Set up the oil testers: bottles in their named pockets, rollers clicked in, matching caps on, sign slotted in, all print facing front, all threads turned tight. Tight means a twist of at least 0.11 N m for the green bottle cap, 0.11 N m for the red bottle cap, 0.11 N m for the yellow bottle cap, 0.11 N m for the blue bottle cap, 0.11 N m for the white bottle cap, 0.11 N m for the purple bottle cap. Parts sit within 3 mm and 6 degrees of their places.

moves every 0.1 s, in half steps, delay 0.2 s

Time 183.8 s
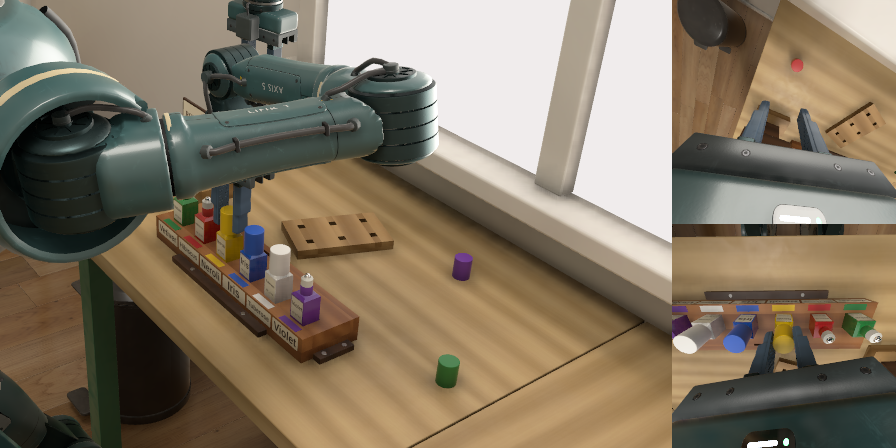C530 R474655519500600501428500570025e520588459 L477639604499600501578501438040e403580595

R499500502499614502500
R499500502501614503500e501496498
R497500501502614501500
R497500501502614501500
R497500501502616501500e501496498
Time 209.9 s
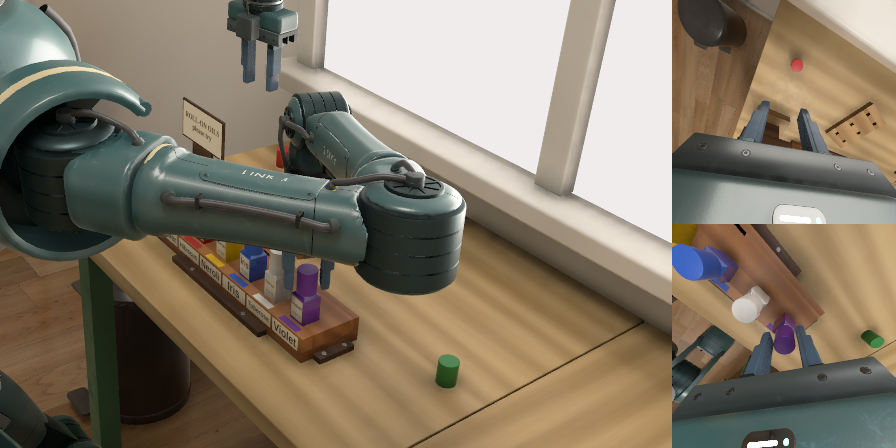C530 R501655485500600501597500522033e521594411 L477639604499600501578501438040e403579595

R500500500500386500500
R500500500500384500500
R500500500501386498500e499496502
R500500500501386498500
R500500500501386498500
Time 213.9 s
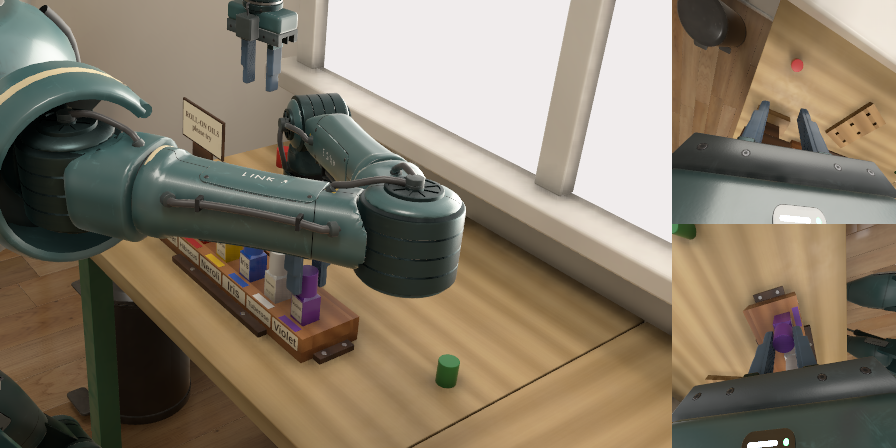C530 R501656485500600502419501442027e521595411 L477639604499600501578501438040e403579595

hold
hold
R500482500498500499500
R505464498498496499500
R523452493498478499500
R547454483499458502506
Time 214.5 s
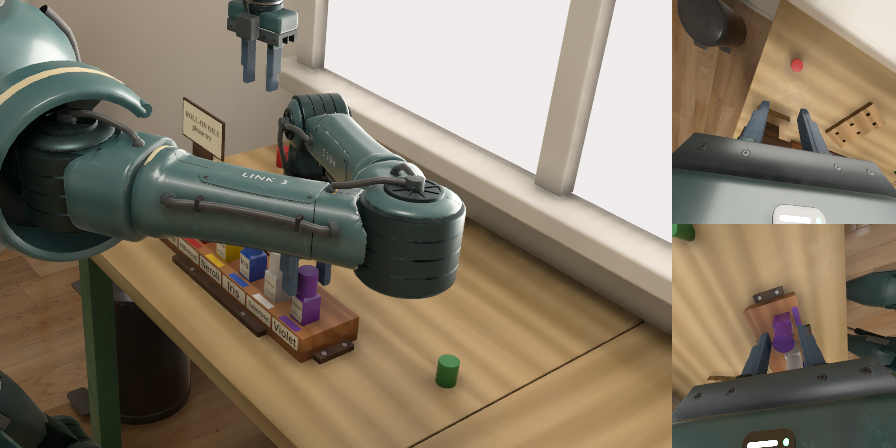C530 R501655485500600501418501443038e521594411 L477639604499600501578501438040e403579595

R569478473499436502500
R584508469500422500500
R587532466498418499500
R586544468498418499500
R584548467500418500500e489508480
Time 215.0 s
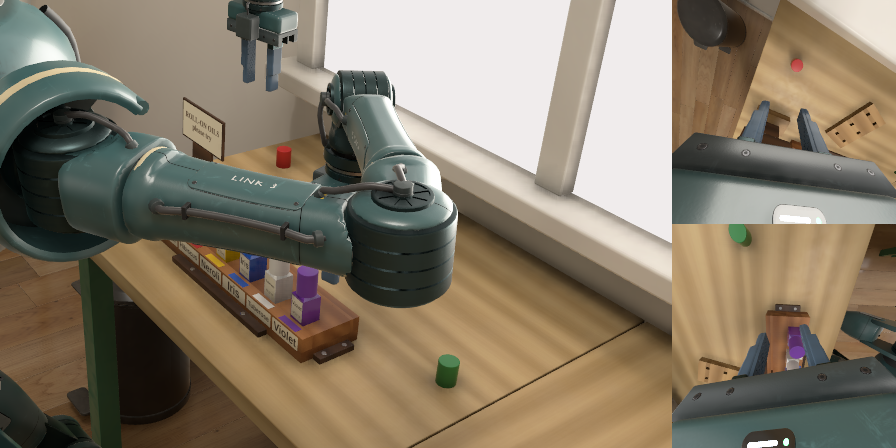C530 R514647480500600501449500414044e518593404 L477638604499600501578501438040e403579595

R584548469501420498500
R584546469501420498500
R578546471500424500500
R558538477500442500500
R537530486501464498500
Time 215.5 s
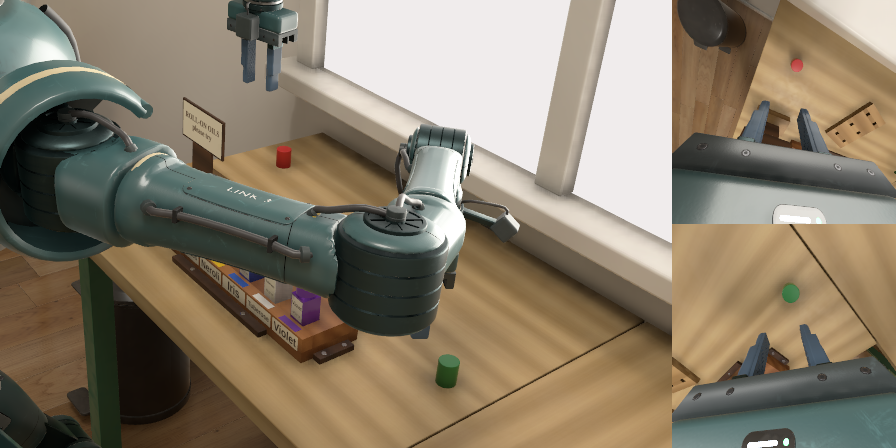C530 R536659472500600500518500402044e516596399 L477638604500600501578501438040e403579595

R516516494501482498500
R505506498
hold
hold
hold
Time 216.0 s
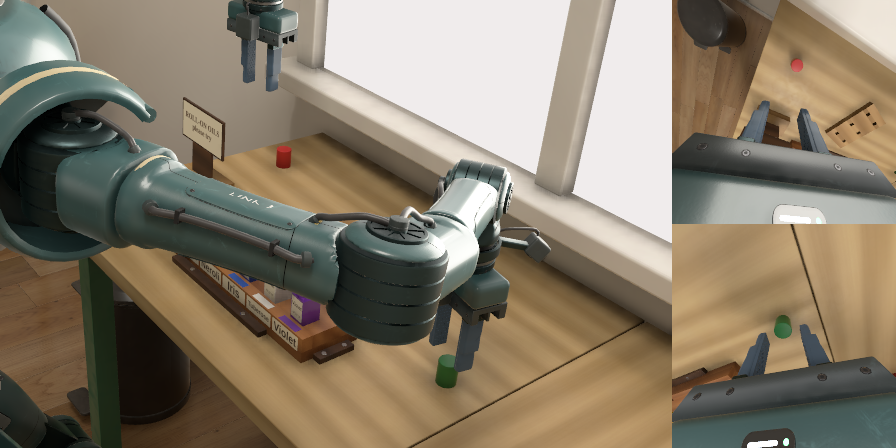C530 R545666468500600500546500411044e516598399 L477639604499600501578501438040e403579595

R499516502
R499532502
R499542502
R500538500503500499500
R500524500
R498510499500500500500
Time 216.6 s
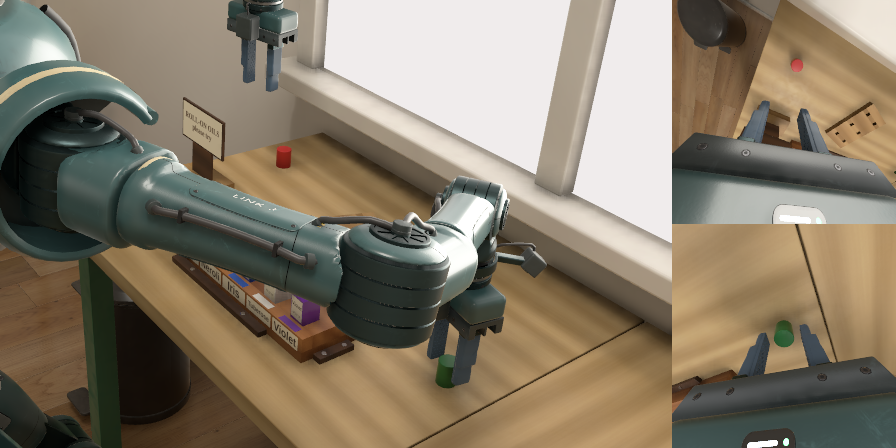C530 R545672469500600500546500411044e516600401 L477639604499600501578501438040e403579595

hold
R500500500500500500460
R500500500500500500460
R500500500500500500460
hold
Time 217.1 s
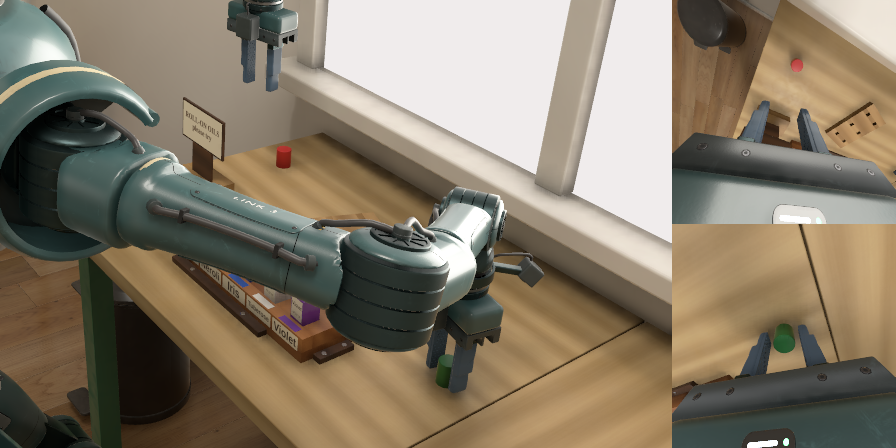C530 R545674469501600501546500411035e516601401 L477639604499600501578501438040e403579595

hold
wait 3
R494482504500492500500
R485464513500478500500
R464454532500444500500
R442456549500412500500e511482520
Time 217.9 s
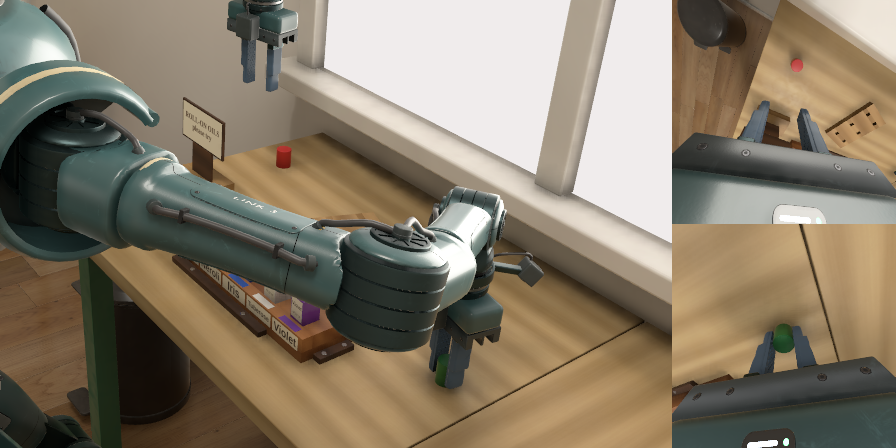C530 R545673469500600500548500412025e516600401 L477639604499600501578501438040e403579595

R429454558500392500500
R425454561500390500500
R426456559500390500500
R427456562500388500500
R427454562499388502500e517480556
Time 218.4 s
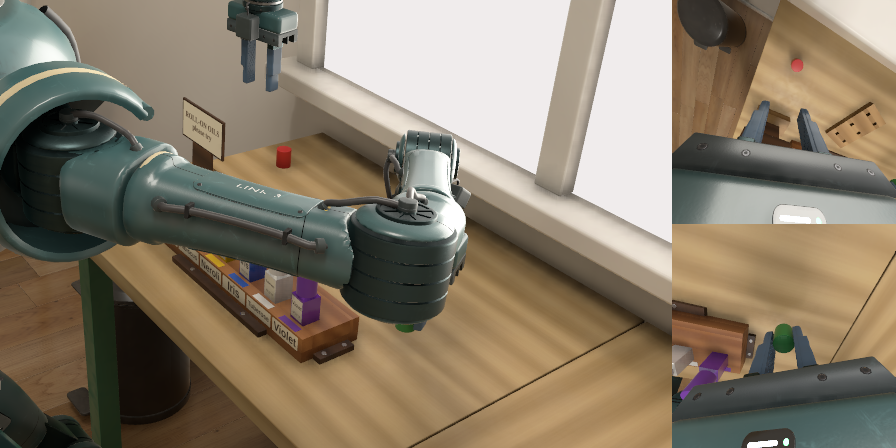C530 R530661481501600501595499468025e519597406 L477639604499600501578501438040e403579595

R426454559499390502500e515476566
R428456560502390501500e512474568
R428460560500390500500e511484570
R428466560500388500500e507486579
R426476559500388500500e502490584
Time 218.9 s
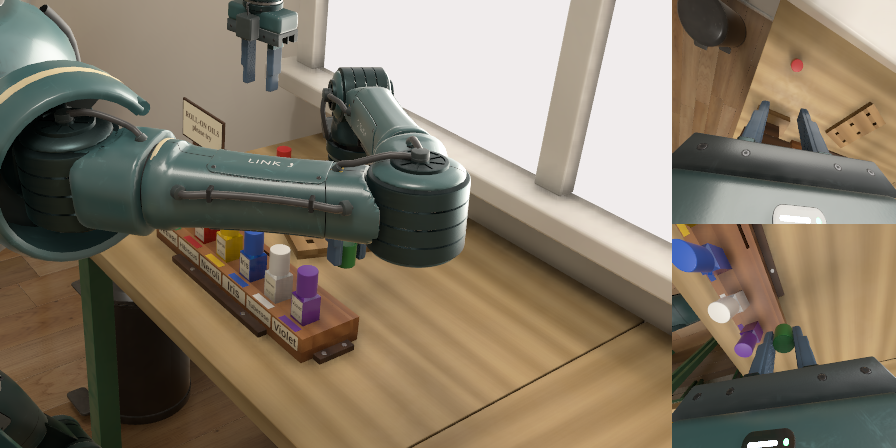C530 R511650496501600501578499563025e523592421 L477639604499600501578501438040e403579595

R428484560500390500500e499490582
R427490562502390501500e494492585
R428494560500388500500
R426498559500388500500
R425500561500388500500
